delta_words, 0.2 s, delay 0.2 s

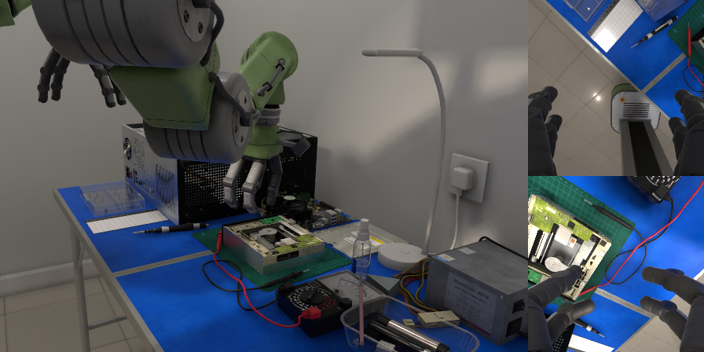R -15 284 797, -10 100 2, -41 -2 -91, 64, tips 18 -45 146, 18 35 136, -18 35 136, -18 -32 133. L -350 116 913, 0 100 0, 96 0 -27, 126, tips 18 74 147, 18 -74 147, -18 -74 147, -18 74 147. Camera 428, 1 28 96, 100 -2 0

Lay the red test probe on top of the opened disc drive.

R left 41 up 5 away 83 tipnear 1 cw 16 tipright 2 close 28t500517484i500488494m500488494r500511497 L right 0 tipaway 0
